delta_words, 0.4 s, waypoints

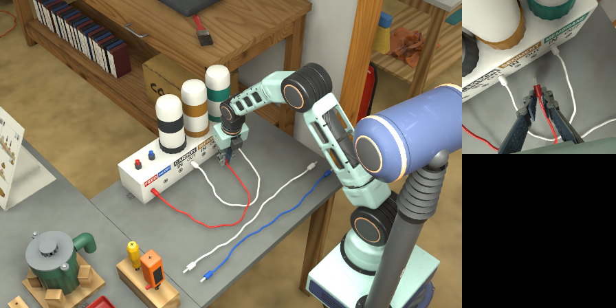R -21 1343 1238, -11 98 19, 87 0 49, 14. Base. Camera 1422, 0 73 68, 100 0 0

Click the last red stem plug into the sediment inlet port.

R left 33 down 20 away 15 ccw 13 close 14 B500500500
